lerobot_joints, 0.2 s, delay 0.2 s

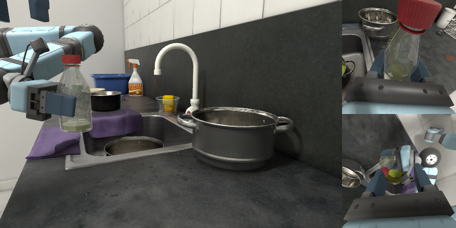R joints 127 -9 -113 66 -45 83 135, 569 153 478, 1 0 -100, -94 -33 -1, 60. L joints 97 39 -113 122 9 -97 -69, 614 215 316, 93 30 -19, 31 -95 0, 53. Torso joints 270. Camera 953 -130 395, -35 91 -22, 93 36 0
{"right_j1.pos": 127.0, "right_j2.pos": -9.1, "right_j3.pos": -113.0, "right_j4.pos": 66.2, "right_j5.pos": -45.0, "right_j6.pos": 82.6, "right_j7.pos": 135.1, "right_grip.pos": 64, "left_j1.pos": 97.2, "left_j2.pos": 39.1, "left_j3.pos": -113.3, "left_j4.pos": 122.2, "left_j5.pos": 8.6, "left_j6.pos": -96.5, "left_j7.pos": -69.2, "left_grip.pos": 56, "t1.pos": 270.2}

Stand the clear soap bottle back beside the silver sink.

{"right_j1.pos": 128.5, "right_j2.pos": -7.3, "right_j3.pos": -112.4, "right_j4.pos": 69.4, "right_j5.pos": -44.5, "right_j6.pos": 82.5, "right_j7.pos": 136.1, "right_grip.pos": 64, "left_j1.pos": 98.7, "left_j2.pos": 47.3, "left_j3.pos": -114.9, "left_j4.pos": 119.0, "left_j5.pos": 9.3, "left_j6.pos": -94.2, "left_j7.pos": -69.8, "left_grip.pos": 51, "t1.pos": 269.3}
